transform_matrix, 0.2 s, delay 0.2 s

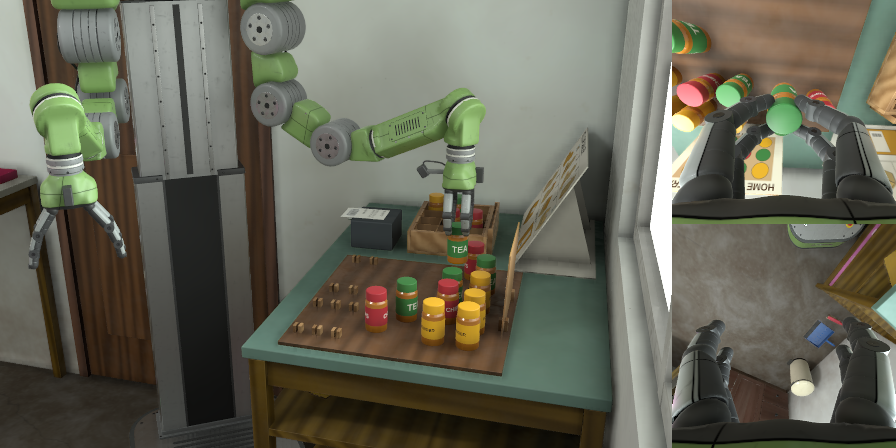R 462 -260 1021, 0 0 -100, 0 100 0, 126, tips 18 -74 147, 18 74 147, -18 74 147, -18 -74 147. L 411 512 955, 1 0 -100, -84 55 0, 21, tips 19 18 146, 18 -18 146, -18 -17 145, -18 17 145. Base. Camera 1774 -181 1502, -90 28 -33, 30 95 -2
right matrix: -1.000 0.000 -0.001 0.462 0.000 1.000 -0.001 -0.260 0.001 -0.001 -1.000 1.021; gripper: 0.126; thumb: 0.018 -0.074 0.147; index: 0.018 0.074 0.147; middle: -0.018 0.074 0.147; ring: -0.018 -0.074 0.147
left matrix: -0.548 -0.836 0.007 0.411 -0.836 0.548 0.003 0.512 -0.006 -0.004 -1.000 0.955; gripper: 0.021; thumb: 0.019 0.018 0.146; index: 0.018 -0.018 0.146; middle: -0.018 -0.017 0.145; ring: -0.018 0.017 0.145
base: 0.000 0.000 0.000

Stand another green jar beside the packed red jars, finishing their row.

right matrix: -1.000 0.000 0.000 0.462 0.000 1.000 0.000 -0.260 0.000 0.000 -1.000 1.021
left matrix: -0.548 -0.836 0.002 0.331 -0.836 0.548 -0.001 0.533 0.000 -0.002 -1.000 0.989; gripper: 0.005; thumb: 0.018 0.008 0.141; index: 0.018 -0.001 0.139; middle: -0.018 -0.003 0.139; ring: -0.018 0.002 0.139
